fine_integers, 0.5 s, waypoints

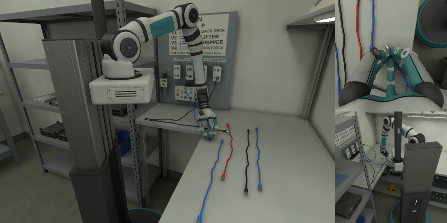R 457 176 25, 11 -52 -85, -18 83 -53, 12, tips 0 -13 147, 12 -4 147, 9 11 148, -10 11 148, -13 -4 147. Base. Camera 224 -713 530, 1 93 -37, 100 -2 -2
45682,17571,2494,-3238,29473,-8508,1219,0,-1312,14673,1249,-380,14691,888,1142,14779,-962,1112,14778,-1256,-389,14710,0,0,0

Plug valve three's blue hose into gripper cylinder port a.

45427,18859,7656,-3240,29468,-8514,0,0,-1278,14651,1255,-367,14694,442,948,14592,-364,1023,14581,-1261,-366,14710,-5,-7,0
